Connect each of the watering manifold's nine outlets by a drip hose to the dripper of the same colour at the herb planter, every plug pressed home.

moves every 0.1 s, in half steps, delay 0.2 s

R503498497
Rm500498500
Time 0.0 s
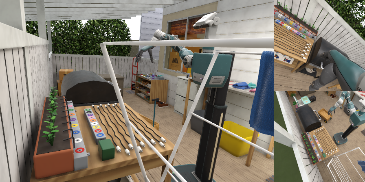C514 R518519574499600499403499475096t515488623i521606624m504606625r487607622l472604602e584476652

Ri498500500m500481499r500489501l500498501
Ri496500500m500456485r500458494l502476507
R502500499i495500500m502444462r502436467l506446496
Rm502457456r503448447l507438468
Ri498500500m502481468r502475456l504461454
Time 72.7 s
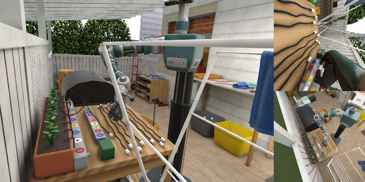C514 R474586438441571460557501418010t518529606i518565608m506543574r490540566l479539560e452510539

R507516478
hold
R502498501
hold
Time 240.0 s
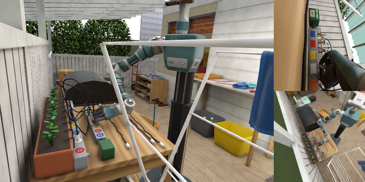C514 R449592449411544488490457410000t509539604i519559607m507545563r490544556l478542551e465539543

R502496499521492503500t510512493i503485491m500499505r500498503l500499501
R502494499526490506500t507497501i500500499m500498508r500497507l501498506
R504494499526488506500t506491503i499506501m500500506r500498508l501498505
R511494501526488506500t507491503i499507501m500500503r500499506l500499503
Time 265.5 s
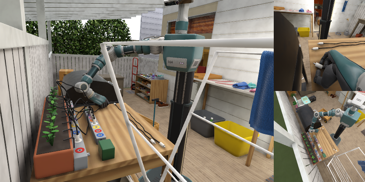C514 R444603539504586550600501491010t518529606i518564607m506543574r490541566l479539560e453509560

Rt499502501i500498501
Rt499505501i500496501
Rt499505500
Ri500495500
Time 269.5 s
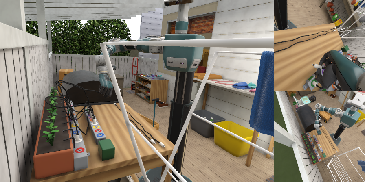C514 R453571497461592505566532432002t518534606i518558608m506545562r490543555l478542551e460494585

R519484445477520523500e491506480
R519486445477520525500
R518486442477520525500
R517490440477522525500i502493496
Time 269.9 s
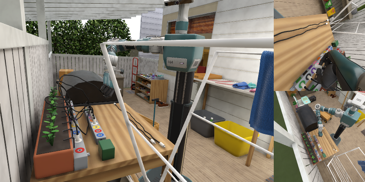C514 R456568485446584497550529419002t518534606i518558608m506545562r490543555l478542551e457494580

R517490438477522525500
R516492436476520525500t501508496i502492495
R516494434476520525500t501507497i501493496
R515496430477520525500
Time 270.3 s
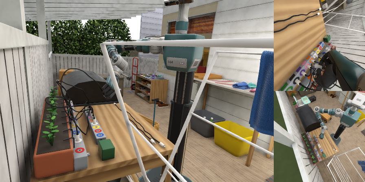C514 R459565472432573494533523408002t518534606i519558608m506545562r490543555l478542551e453500567

R514500426477520525500t501509496i501492495
R514504420477520525500t501510496i501490495e504552398
R515512415477520523500t501511495i501489494e513552391
R512524418482516519500t501510495i502490495
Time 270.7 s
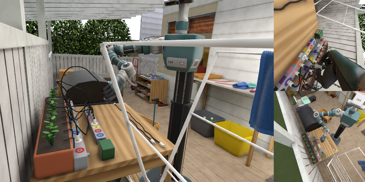C514 R461565456419559493516510402002t518534606i519558608m506545562r490543555l478542551e452511547

R504536429489510513500t501511495i502489494
R497542457494504508500t501513494i502488493
R492540486t501514493i502487492
R494526502
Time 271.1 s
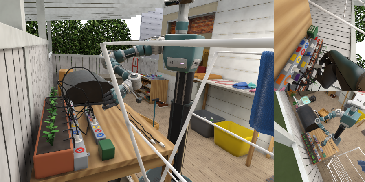C514 R462570440413548496505500400002t518535606i518558608m506545562r490543555l478542551e457521530

R499510502500500500500t501510495i502490494
Rt501506497i498494497
Rt502506497
hold
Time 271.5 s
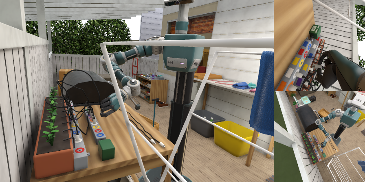C514 R460575440412548496504500400001t516535606i520558608m506545562r490543555l478542551e458522530

hold
hold
hold
hold
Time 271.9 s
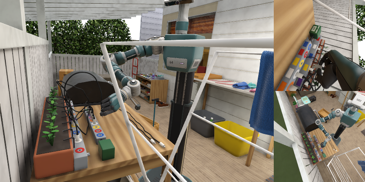C514 R460575440412548496505500400002t517534606i518558608m506545562r490543555l478542551e458522530

hold
hold
hold
hold
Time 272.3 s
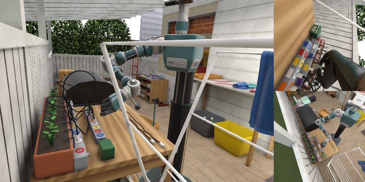C514 R460575440412548496505500400002t517534606i518558608m506545562r490543555l478542551e458522530

hold
R502512501
R502526501498500501500
R502540499e508516498
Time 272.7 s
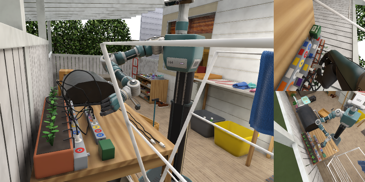C514 R460575440412548496505500400002t517534606i518558608m506545562r490543555l478542551e458523530

R498546499496500499500e509516496
R487540499
R477526500496500499500
R475512498
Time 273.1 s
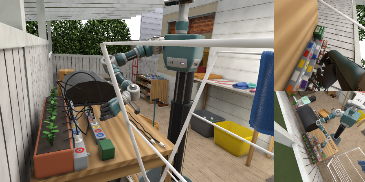C514 R459584439412548495505498400002t517534606i518558608m506545562r490543555l478542551e459526530

R479504499
R487500499
hold
hold
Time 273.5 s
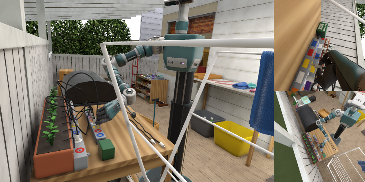C514 R454586439413548494504496400002t517534606i518558608m506545562r490543555l478542551e459526531

hold
hold
hold
hold
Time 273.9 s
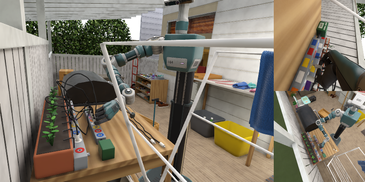C514 R454586439413548494504496400002t517534606i518558608m506545562r490543555l478542551e459526531

R504502499496500509500t501508496i502493496
R503506497494500516500t501509496i502492496
R504510499495500514500
R502508499
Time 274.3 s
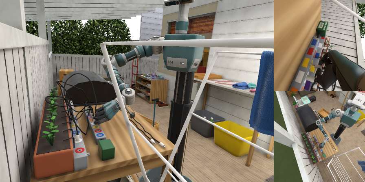C514 R454587439411545494505495400002t517534606i519558608m506545562r490543555l478542551e460528531

R502508499499500498500
R501508502t502509495i501491495
R503508505501500496500t502511494i501489494
R506510507500500494500t503513494i502487493
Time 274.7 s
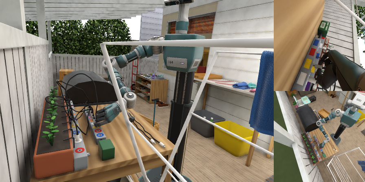C514 R454588438409542493505493400002t516535606i519558608m506545562r490543555l478542551e461529530

R505512505500500494500t503514493i502486492
R503512505501500496500t504516491i503484490
Rt505517490i504483489
R503512505501500498500i503482489
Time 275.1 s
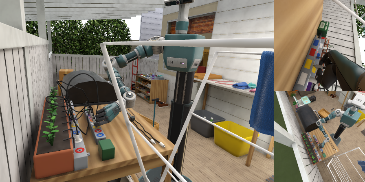C514 R454588439411545493504492400001t515535605i519558608m506545562r490543555l478542551e460529531

hold
Rt505517491
hold
R505510503
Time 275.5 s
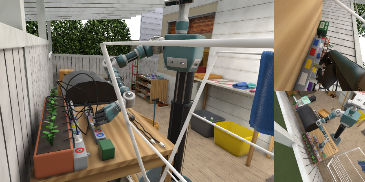C514 R453588439411546493504492400001t515536605i518558607m506545562r490543555l478542551e460529531

hold
hold
R505514505494504500500t506525483i506476482m500500501r500500501
R506518507485510500500t507527480i507474479
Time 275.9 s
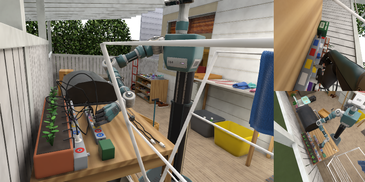C514 R453589439411546493504492400001t515536605i518558608m506545562r490543555l478542551e460529531

R506522507479512499500t508528480i507473479
R504524509479514499500r500501500e515526496
R508524508481512499500t508527480
R510526506485510498500
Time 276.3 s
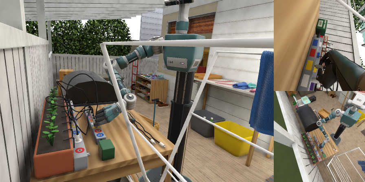C514 R453590439411545493497480402000t513537605i518558607m506545563r490543556l478542551e463533531

R509528502489508499500
R506528500491508498500
R502528501491506498500
R500524506489506499500
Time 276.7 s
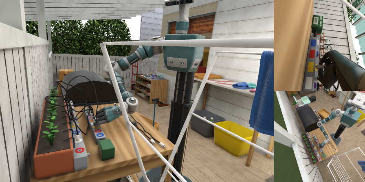C514 R454591439411545495490468406000t510538604i518558607m506545563r490543556l478542551e465537530

R502524508489508499500
R504526507489508499500
R504526509494506500500
hold
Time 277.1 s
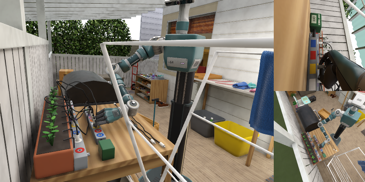C514 R454592439411545495485460410000t508539603i518558607m506545563r490544557l478542551e468540529

hold
R506524507
hold
hold
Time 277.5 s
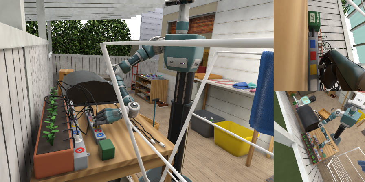C514 R454592439411545495483457411000t508540603i518558607m506545563r490544557l478541551e468540529

hold
hold
hold
R503508505513494501500t514524483i507472479
R501494502521488503500t513520487i506475483m500499501r500499500l500500501
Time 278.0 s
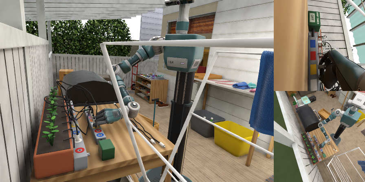C514 R454592439411545495483457411000t508540603i518558607m506545563r490544557l478541551e468540529

R501492502526484506500t509508496i502488493m500499505r500499502l501498503
R504494501529482507500t507495502i500503500m500497508r500496506l501498505
R511494501528482505500t506491503i499507500m500499507r500498505l501498507e482470501
R519492501524486504500t507491503i499507500
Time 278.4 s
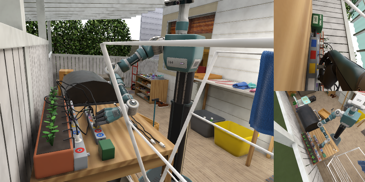C514 R454591439410543495491470405000t511537604i518558608m506544566r490543558l478540552e465536530

R536482497513492503500i499506500m500500502r500500502
R551470489t502498500i500501500m500500502r500500502l500500502
R554450486496504491500t500501499m500500503r500500502
R546432488491510482500r500500502e497488488
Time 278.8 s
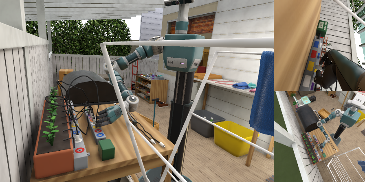C514 R459589439410542493500483401012t518528607i517566608m506543572r490541563l479539558e464533529

R535430493487514474500r500500502e492484492
R528436495484516471500e495488495
R527446493484516469500e498496494
R532454489484516469500e503500489
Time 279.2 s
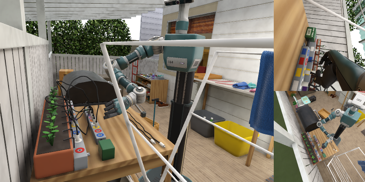C514 R467576437416554496490477403010t518529606i518565607m506543574r490540565l478539560e463531527

R538464486484518469500
R541472483484518469500
R543482483484518469500
R545490482482516470500
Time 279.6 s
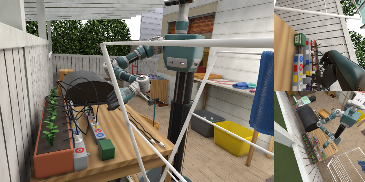C514 R474568435431572498472470409010t518529606i518565607m506543574r490541566l479539560e465533523

R545498482482516470500
R543504484484518469500e522522482
R544508486484518469500
R544512488484516469500
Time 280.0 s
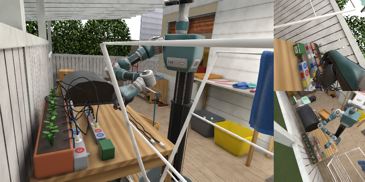C514 R484567431448586495454467417010t518529606i518565607m506543574r490541566l479539560e469538519

R544518493484516469500
R544520495484516469500
R543522497484516469500
R543524499484516469500
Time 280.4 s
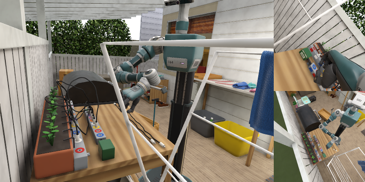C514 R494570428469594489437471428010t518529606i518565607m506543574r490541566l479539560e475544518

R544528501484518469500e526532514
R544530503482518470500
R543532505482516470500
R545534507484516469500
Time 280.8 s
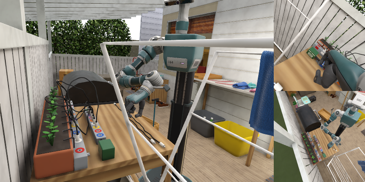C514 R503576428489597480423479440010t518529606i518565607m506543574r490541566l479539560e482552521

R547536506484516469500
R552540507484516469500
R552542507485516473500e534530526
R553544507488512478500
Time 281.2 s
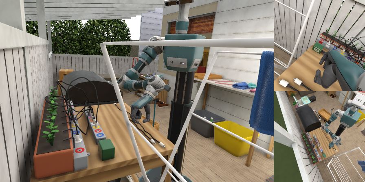C514 R513583428508594468413491451010t518529606i518565607m506543574r490541566l479539560e489559527

R549540506493506487500
R541532506497502495500
R526518504
hold
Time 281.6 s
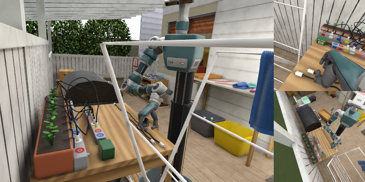C514 R524592429518590460409500458010t518529606i518565607m506543574r490541566l479539560e496564530

hold
hold
hold
R504510493
R504522482
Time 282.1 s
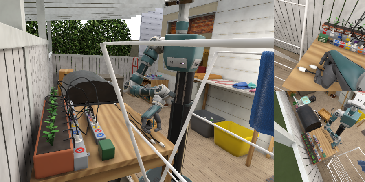C514 R525593430518590460409500458010t518529606i518565607m506543574r490541566l479539560e497565530

R504534476500498500500
R505540478
R505536486500498500500e502500493
R505526495
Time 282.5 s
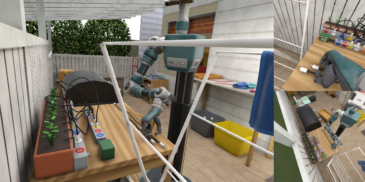C514 R526599426519590460410500457010t518529606i518565607m506543574r490541566l479539560e499565529

R502514499
hold
hold
Rt498499502
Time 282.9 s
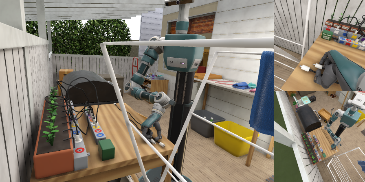C514 R526602425520589460410500456009t519530605i518565607m506543574r490541566l479539560e499565528

Rt498501502i500498500
Rt499503501i501495500
Rt499504501i500495500
Rt499499501i500495500
Ri500495500
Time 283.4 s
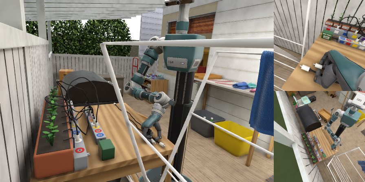C514 R526602425520589460410500456007t518531605i518561608m506543574r490541566l479539560e499565528

Ri501495500
Ri501495500
Ri501495500
Ri500499500
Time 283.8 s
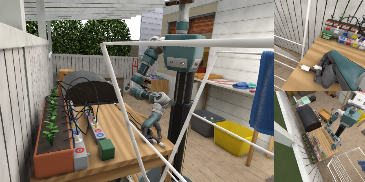C514 R526602425520589460410500456005t518530605i519556608m506543574r490541566l479539560e499565528

Rt500505500i501495497m500500498r500500499l500500499
Rt500511497i502490493m500500497r500500497l501500497
Rt500514495i502487491m500500497
Rt500514494m500500497r500500497
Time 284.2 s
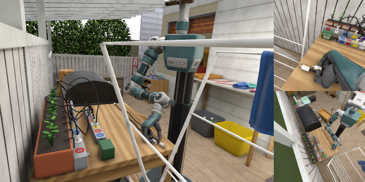C514 R526602425520589460410500456003t519532606i519555608m506543573r490541565l478539559e499565528

Ri503485491m500500497r500500497l501501497
Rt500514493m500500497
Ri502484490m500500497r500500497
Rm500500497r500501497l500500498
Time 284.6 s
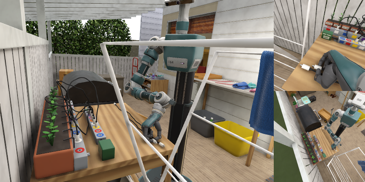C514 R526602425520589460410500456002t519533606i519556609m506543569r490540561l479540555e499565528

hold
Rm500500497r500501497l500500498
hold
R499492498
R498466499503498503500m500501498r499501499l500501499
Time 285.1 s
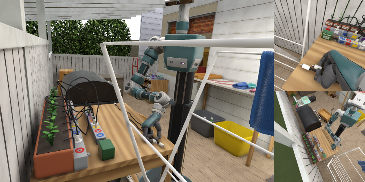C514 R526602425520589460410500456002t519533606i519556609m506543565r490541557l479540553e499565528

R497434495505492511500
R492416494511486520500e472472458
R482418486515482527500e467464447
R470432479516480531500e465460447
